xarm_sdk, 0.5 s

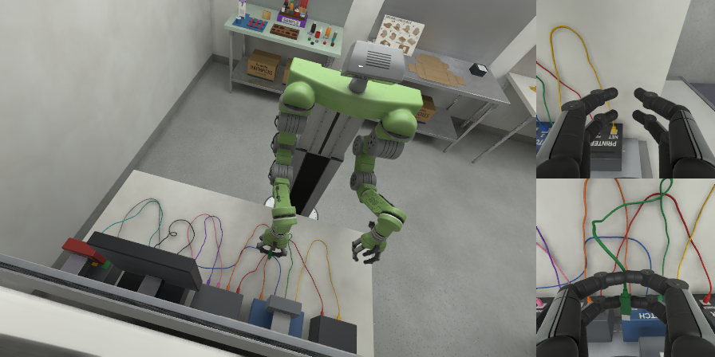R 535 -138 158, 12 0 -99, 0 100 0, 0, tips 18 -6 129, 18 4 131, -18 11 128, -18 -13 129. L 451 241 151, 24 0 -97, 0 100 0, 22, tips 19 19 147, 18 -19 146, -18 -19 146, -18 19 147. Base. Camera 894 -201 1124, -59 -2 -81, -23 96 14
right.set_servo_cartesian([535.4, -137.5, 157.6, -179.8, 6.9, 180.0])
right.set_gripper_position(0)
right.move_thumb(18.0, -6.3, 129.3)
right.move_index(18.4, 4.2, 131.5)
right.move_middle(-18.4, 11.5, 128.5)
right.move_ring(-18.4, -12.7, 129.4)
left.set_servo_cartesian([451.4, 241.1, 150.6, -179.8, 13.9, -179.8])
left.set_gripper_position(146)
left.move_thumb(18.7, 18.9, 146.8)
left.move_index(18.4, -18.7, 146.4)
left.move_middle(-18.4, -18.9, 146.4)
left.move_ring(-18.4, 18.6, 146.9)
base.move(0.0, 0.0, 0.0)

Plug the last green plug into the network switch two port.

right.set_servo_cartesian([535.4, -138.3, 157.6, -179.9, 6.9, 180.0])
right.move_thumb(18.0, 14.6, 111.4)
right.move_index(18.4, -29.3, 96.8)
right.move_middle(-18.4, -20.0, 101.8)
right.move_ring(-18.4, 20.0, 101.6)
left.set_servo_cartesian([451.4, 240.4, 150.8, -179.9, 14.0, -179.8])
left.move_thumb(18.7, 19.1, 146.5)
left.move_index(18.4, -18.8, 146.1)
left.move_middle(-18.4, -19.3, 146.8)
left.move_ring(-18.4, 18.5, 146.9)
base.move(0.0, 3.1, 0.0)
